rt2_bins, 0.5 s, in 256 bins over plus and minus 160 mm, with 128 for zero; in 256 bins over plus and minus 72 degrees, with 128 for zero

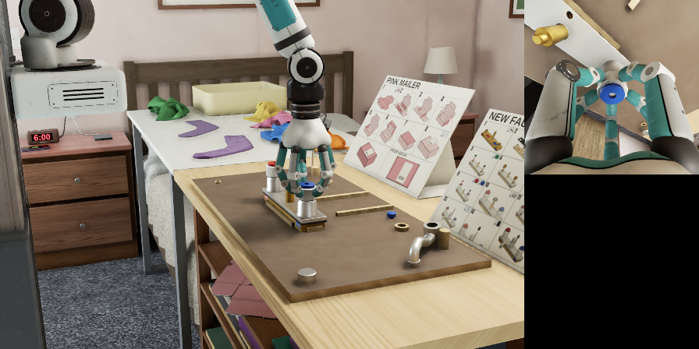R 510 -170 105, 0 0 -100, -27 -96 0, 41, tips 0 -29 145, 28 -9 146, 16 24 146, -17 22 146, -26 -8 146. Base. Camera 5 -1262 457, 34 90 -26, 93 -36 -2

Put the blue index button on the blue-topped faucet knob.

0 160 124 155 128 128 128 166 128 123 129 133 127 129 131 131 129 125 132 129 124 126 129 128 128 128
